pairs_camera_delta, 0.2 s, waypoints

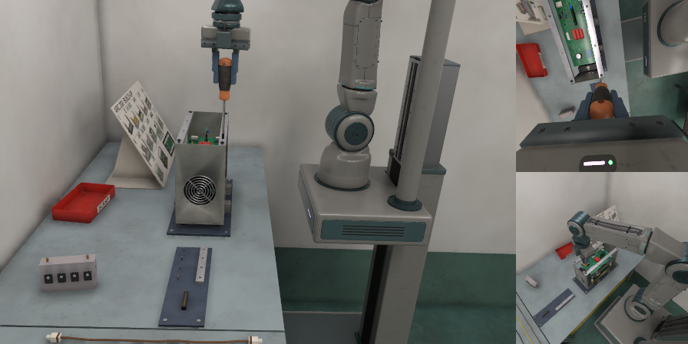R -80 -227 1137, -5 92 38, 100 8 -5, 31. Base. Camera 639, 6 -92 -38

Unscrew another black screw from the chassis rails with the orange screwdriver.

position x=-2 y=+4 z=+2 grip=-10 | base forward=+0 left=+0 turn_left=+0.0
